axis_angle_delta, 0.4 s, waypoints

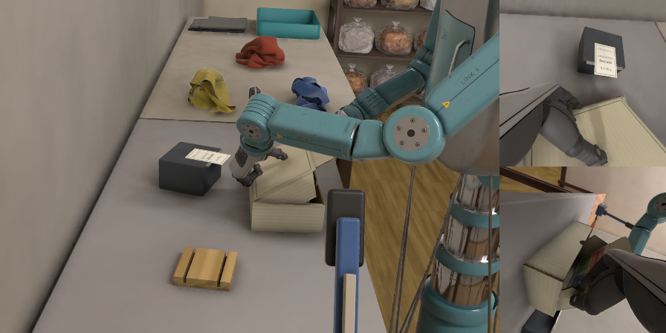R 397 -97 94, 92 3 -39, -1 100 7, 0, tips 14 30 124, 18 44 123, 6 45 63. L 479 7 91, -53 -66 -53, -73 3 69, 58, tips 15 3 124, 15 -97 125, 6 -44 74. Base. Camera 529 1217 641, -1 -91 -41, -100 -1 5

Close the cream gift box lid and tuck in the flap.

right position: -0.7 -0.3 0.3; rotation: -0.78 0.47 -0.41 0.1; gripper: 1.0; thumb: 0.1 -0.6 -0.1; index: -0.2 1.6 0.2; middle: 0.0 -0.1 0.4
left position: 0.0 0.0 0.0; gripper: 5.9; index: 0.0 0.0 0.0; middle: 0.0 0.0 0.0
base: 0.0 0.0 0.0
